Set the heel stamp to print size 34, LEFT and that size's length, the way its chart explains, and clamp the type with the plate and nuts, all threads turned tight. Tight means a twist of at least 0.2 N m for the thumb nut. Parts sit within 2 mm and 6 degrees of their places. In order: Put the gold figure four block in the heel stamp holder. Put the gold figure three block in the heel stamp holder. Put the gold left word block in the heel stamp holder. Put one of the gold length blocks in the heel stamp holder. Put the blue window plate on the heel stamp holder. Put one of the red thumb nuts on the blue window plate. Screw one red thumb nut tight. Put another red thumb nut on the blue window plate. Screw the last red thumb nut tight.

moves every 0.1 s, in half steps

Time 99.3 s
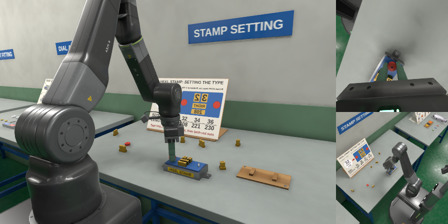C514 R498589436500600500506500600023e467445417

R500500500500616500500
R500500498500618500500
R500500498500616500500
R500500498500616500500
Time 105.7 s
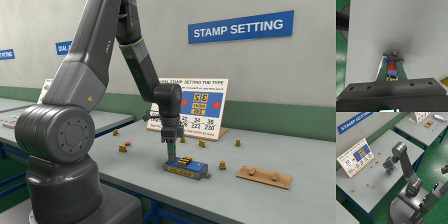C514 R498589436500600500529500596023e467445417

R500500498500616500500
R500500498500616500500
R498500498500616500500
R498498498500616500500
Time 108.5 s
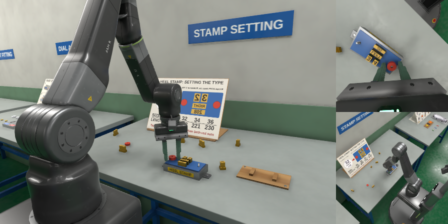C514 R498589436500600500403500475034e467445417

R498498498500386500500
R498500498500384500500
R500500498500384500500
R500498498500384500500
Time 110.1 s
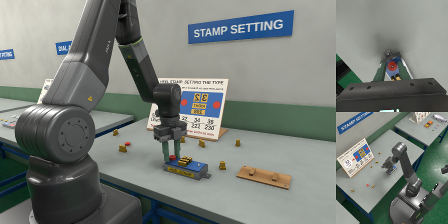C514 R498589436500600500578500563034e467445417

R500498500500384500500
R500498498500384500500
R498498498500384500500
R498500498500388500500
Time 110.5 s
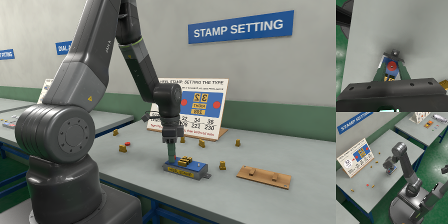C514 R498589436500600500500500600034e467445417

R498500498500402500500
R500498498500422500466
R500498498500454500500
hold
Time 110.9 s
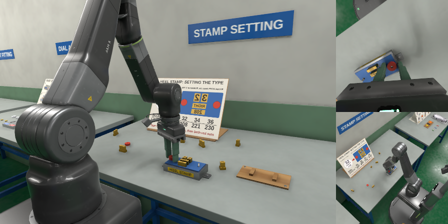C514 R498589436500600500445500583034e467445417

hold
hold
hold
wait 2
R498500500502532500500
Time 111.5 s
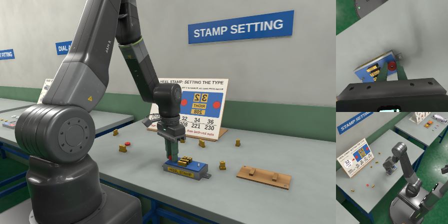C514 R498589436500600500444500583023e467445417

R498500500502568500500
R498500500500592500500
R498500500502606500500
R498500500502614500500
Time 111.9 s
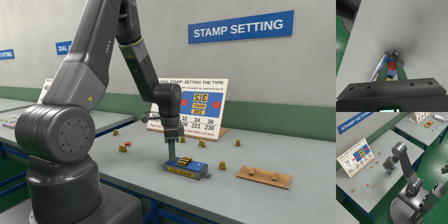C514 R498589436500600500496500600023e467445417

R498500498500616500500
R498500498502616500500
R498498498502616500500
R498498498500616500500
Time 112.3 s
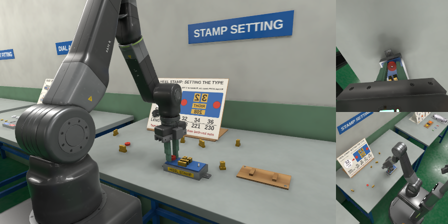C514 R498589436500600500582500558023e467445417

R498498498500616500500
R498498498500616500500
R498498498500616500500
R498498498500616500500
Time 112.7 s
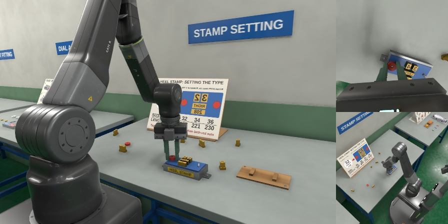C514 R498589436500600500596500473023e467445417

R498498498500616500500
R498498498500616500500
R496498498500618500500
R496498498500618500500
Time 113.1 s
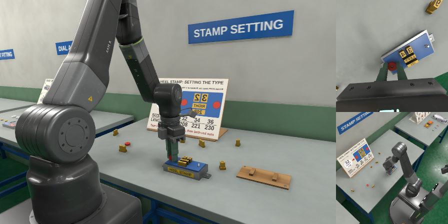C514 R498589436500600500539500408023e467445417

R496498498500616500500
R496498498502616500500
R496498498502616500500
R496498500500616500500
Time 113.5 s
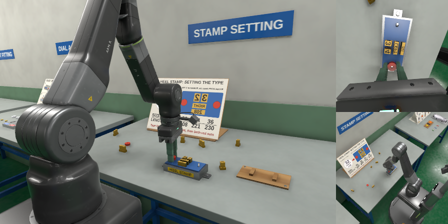C514 R498589436500600500453500412023e467445417

R496498500500616500500
R496498500502616500500
R496498500502612500500
R498498500502598500500
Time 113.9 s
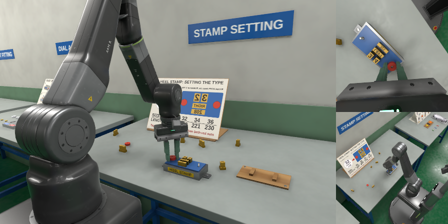C514 R498589436500600500402500480023e467445417

R498498500500578500511
R498498500500544500500
R498498500502514500500
hold
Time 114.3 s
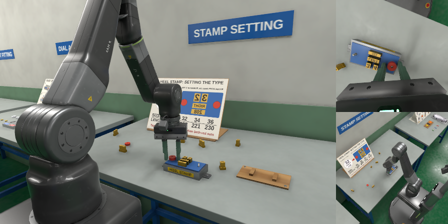C514 R498589436500600500402500517034e467445417

R498498498500496500500
R498498498500468500500
R500498500500436500500
R500500500500410500500
